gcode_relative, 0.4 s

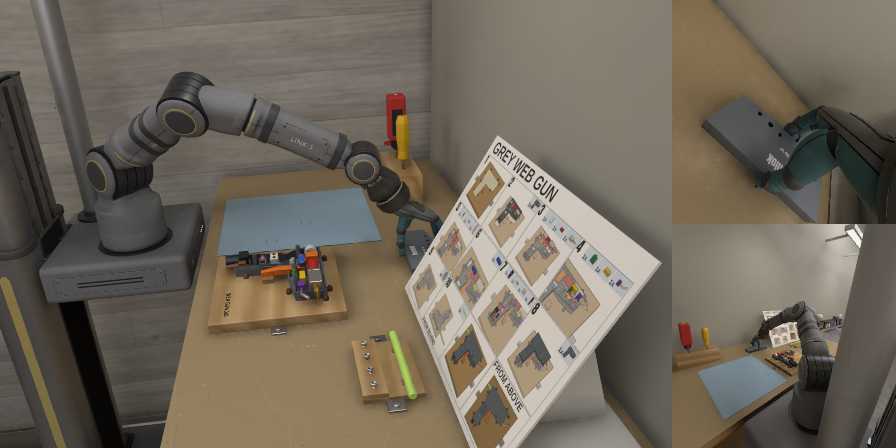R 628 -158 12, 0 0 -100, 100 0 0, 58, tips 13 6 105, 17 77 107, 3 76 105. Base. Camera 398 -1133 535, 7 90 -42, 99 -10 -6

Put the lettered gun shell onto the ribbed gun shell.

G91 G1 X-1.4 Y0.5 Z33.9 A0.0 B0.0 C0.0 S43.4
